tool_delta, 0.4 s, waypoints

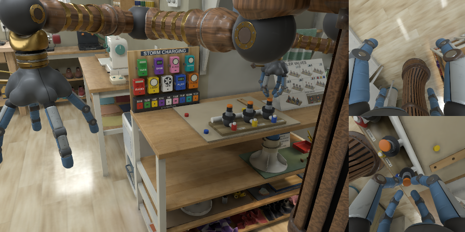R 513 464 1339, 0 100 0, 78 1 62, 38, tips 0 -28 178, 28 0 179, 0 29 178, -28 0 178. L -293 312 550, 0 100 0, -65 1 76, 195, tips 0 110 179, 110 0 179, 0 -110 179, -110 0 179. Camera 639, 0 41 91, 100 0 0

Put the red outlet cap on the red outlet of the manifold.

R500500501500500500540t500471508i532500508m500528507r465500508 L500500500
